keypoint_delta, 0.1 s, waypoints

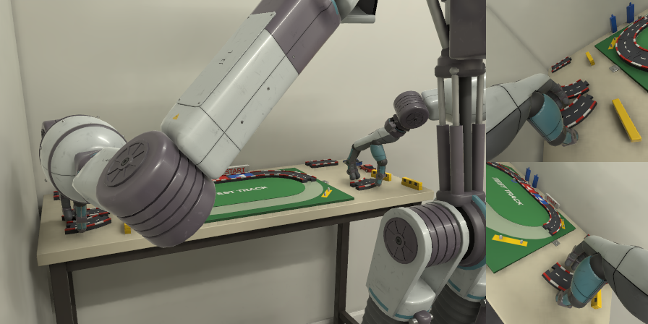R 380 396 1339, -1 100 1, -65 -2 76, 66, tips 21 15 153, 30 101 154, 6 101 155. L -406 396 1017, 0 100 1, 50 1 -87, 66, tips 21 -14 153, 30 -101 155, 6 -101 155. Base. Camera 418, 0 25 97, 100 1 0

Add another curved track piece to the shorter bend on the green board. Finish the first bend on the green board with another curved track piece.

R499512500490500514512501487t500511500i500491500m500491500 L501511500490501514508500488t500491500i500508500m500508500 B500500500
